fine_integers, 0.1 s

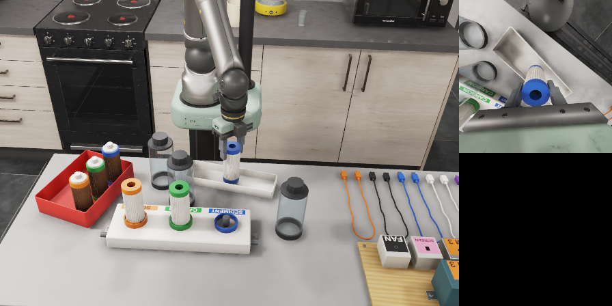R 428 128 119, 0 0 -100, -64 77 0, 49. Base. Camera 1514 161 911, -81 -3 -59, -5 100 2
42828,12786,11850,-10683,29528,-57,4910,0,0,0

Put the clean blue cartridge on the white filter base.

43491,12765,14198,-10673,29547,-42,4114,2,0,0
